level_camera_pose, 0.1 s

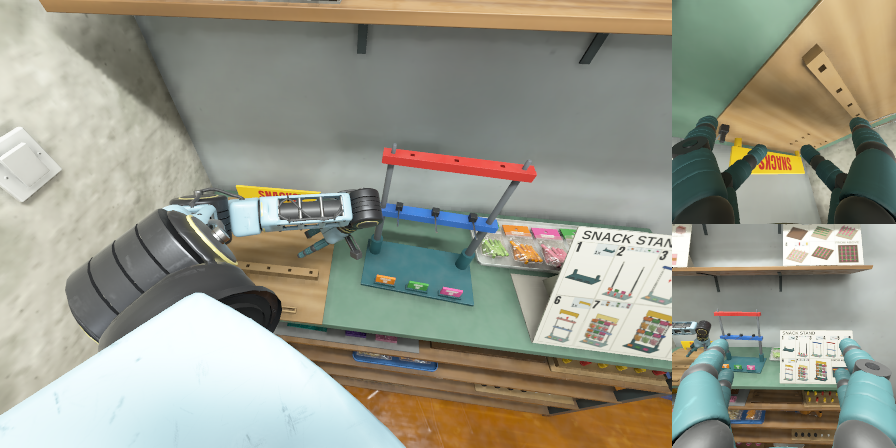R 461 277 -171, 11 5 99, 99 0 -11, 112, tips 19 -66 131, 19 66 131, -19 66 131, -19 -66 131. L -41 596 451, -45 84 31, -76 -18 -62, 112, tips 18 75 127, 19 -75 127, -19 -27 131, -19 27 131. Base. Head 48 50. Camera 700, 0 77 64, 100 0 0
R615569207511505599599500489112t500500500i500500500m500500500r500500500 L490649363455584531424482438112t500500500i500500500m500500500r500500500 B500500500 E500500

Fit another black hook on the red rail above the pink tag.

Rt500500499i500500499 L489650364458587526438493422112
